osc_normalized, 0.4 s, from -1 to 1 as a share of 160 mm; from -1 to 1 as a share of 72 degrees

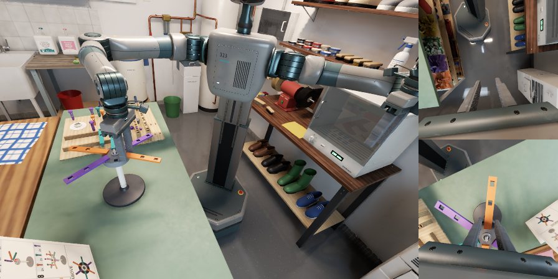R 628 -233 1106, 0 0 -100, 97 22 0, 36. L 362 553 1272, -1 0 -100, -70 71 1, 44. Base. Camera 1021 192 1595, -76 -23 -60, -36 93 10

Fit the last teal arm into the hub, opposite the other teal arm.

[-0.060, -0.112, 0.251, -0.001, 0.001, -0.049, 0.44, 0.000, 0.000, 0.000, 0.000, 0.000, 0.000, 0.32, 0.000, 0.000, 0.000]
